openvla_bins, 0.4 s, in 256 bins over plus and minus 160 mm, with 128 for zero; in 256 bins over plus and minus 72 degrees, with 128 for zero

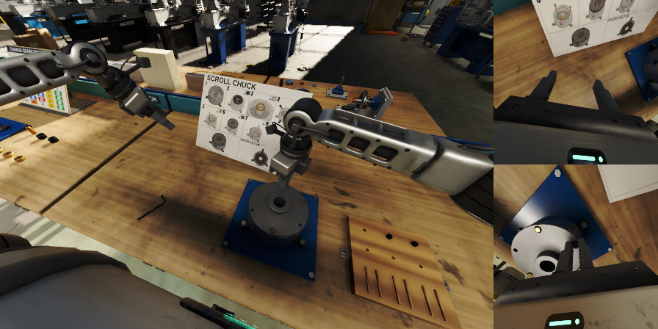R 109 50 477, -1 69 73, 69 -52 50, 12. L -256 -142 521, 42 38 83, 56 61 -56, 70. Base. Head 19 47. Camera 493, 0 -68 -73

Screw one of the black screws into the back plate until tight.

128 128 128 127 187 190 0 128 128 128 128 128 128 162 128 128 128 128 128
